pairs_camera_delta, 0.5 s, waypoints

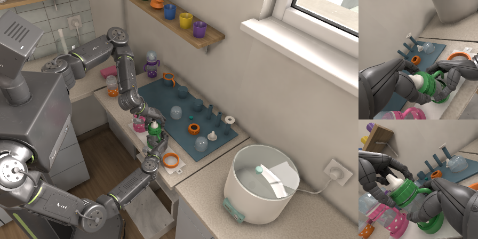R -111 71 1255, -44 -56 70, 90 -28 34, 52, tips 13 8 105, 18 72 105, 3 72 105, -10 72 102, -23 68 91. L -110 34 1222, -5 69 72, -94 21 -28, 55, tips 13 -4 105, 20 -72 106, 5 -72 105, -8 -34 56, -18 -33 50. Base. Camera 1028, 5 -69 -72

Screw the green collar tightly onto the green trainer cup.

R: position x=+0 y=+0 z=+0 rotation rx=+0.1 ry=-0.1 rz=-0.1 grip=-14 thumb thumb_x=+0 thumb_y=+25 thumb_z=-4 index index_x=+0 index_y=-12 index_z=-1 middle middle_x=+0 middle_y=-8 middle_z=-1 ring ring_x=+0 ring_y=-3 ring_z=+1 little little_x=+0 little_y=+0 little_z=+0 | L: position x=-2 y=+1 z=+1 rotation rx=-2.8 ry=+33.3 rz=+35.3 grip=-17 thumb thumb_x=+1 thumb_y=-26 thumb_z=-3 index index_x=-1 index_y=+10 index_z=-1 middle middle_x=+0 middle_y=+11 middle_z=-2 ring ring_x=+0 ring_y=+0 ring_z=-3 little little_x=+1 little_y=+0 little_z=-2 | base forward=+0 left=+0 turn_left=+0.0
